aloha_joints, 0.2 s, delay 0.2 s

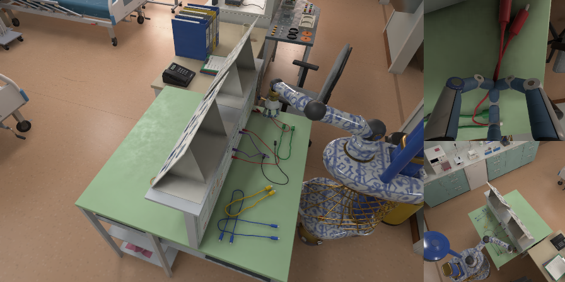R joints 158 -68 109 84 65 75 80, 576 -154 25, 0 -1 -100, -70 -72 1, 1, tips 0 -9 133, 7 6 134, -6 3 131. Torso joints 468. Base. Camera 529 1120 1185, 21 -62 -75, -95 -32 0
[2.758, -1.184, 1.901, 1.459, 1.129, 1.309, 1.393, 0.01, 0.000, -0.009, 0.133, 0.007, 0.006, 0.134, -0.006, 0.003, 0.131, 0.468, 0.000, 0.000, 0.000]

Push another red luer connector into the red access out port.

[2.743, -1.163, 1.892, 1.466, 1.112, 1.319, 1.360, 0.00, 0.000, -0.002, 0.129, -0.003, -0.002, 0.126, -0.001, 0.001, 0.127, 0.468, 0.000, 0.000, 0.000]
